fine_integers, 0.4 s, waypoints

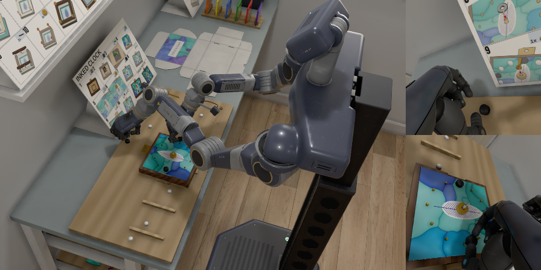R 447 -72 75, 1 0 -100, 52 85 0, 6, tips 18 31 107, 18 60 109, 6 45 63, -10 43 56, -22 42 51. L 644 -34 56, -1 0 -100, -87 -50 1, 15, tips 17 -25 106, 17 -68 108, 6 -43 74, -10 -40 66, -22 -39 60. Base. Camera 95 982 1330, 16 -65 -74, -95 -30 6
44655,-7238,7476,8448,30211,38,597,1816,3123,10701,1840,5973,10889,647,4468,6274,-987,4310,5575,-2182,4178,5053,64399,-3412,5570,27181,-15690,-83,1521,1677,-2547,10634,1738,-6825,10772,628,-4310,7368,-1018,-3996,6623,-2173,-3882,5974,0,0,0

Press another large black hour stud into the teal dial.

44749,-7436,5905,8188,30296,50,0,1821,3527,10394,1997,5011,10381,648,4389,6334,-997,4333,5559,-2147,4178,5052,64423,-3319,2926,27174,-15698,-92,1576,1725,-2569,10678,1736,-6867,10769,630,-4343,7345,-1025,-4019,6554,-2149,-3879,5970,10,3,1
